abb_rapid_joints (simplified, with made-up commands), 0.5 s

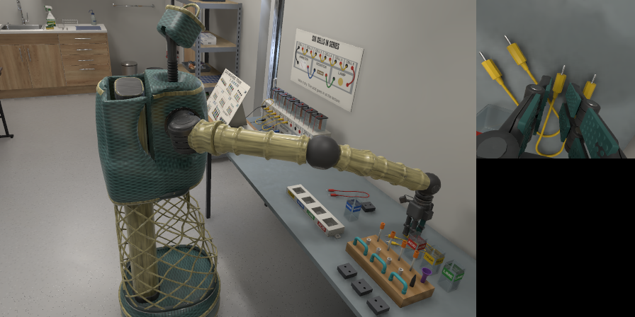R joints 101 43 46 50 -60 -69 -100, 921 -609 38, 0 -2 -100, 99 15 0, 22. Torso joints 627. Base. Camera -147 -1508 957, 28 84 -46, 96 -29 5
MoveAbsJ [100.8,42.9,46.4,49.8,-60.0,-68.8,-100.2], v10, fine, tool0;
g_MoveTo 22.2;
Set_torso [627.5];
Set_base [0.0,0.0,0.0];

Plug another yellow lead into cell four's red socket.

MoveAbsJ [98.8,42.1,45.9,48.6,-59.7,-67.1,-100.9], v40, fine, tool0;
